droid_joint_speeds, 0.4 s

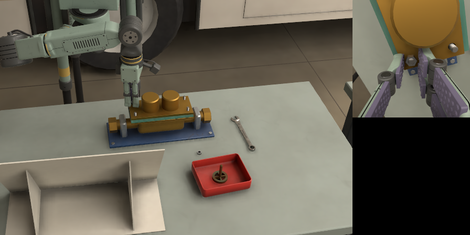R joints 39 106 -64 123 -62 102 9, 540 160 121, 0 0 -100, 99 -14 0, 18. Torso joints 604. Base. Camera 1814 242 1130, -76 3 -65, 2 100 3

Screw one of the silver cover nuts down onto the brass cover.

[0.01, 0.02, 0.01, 0.00, 0.01, -0.01, -2.01, 0.85, -0.006, 0.000, 0.000, 0.000]
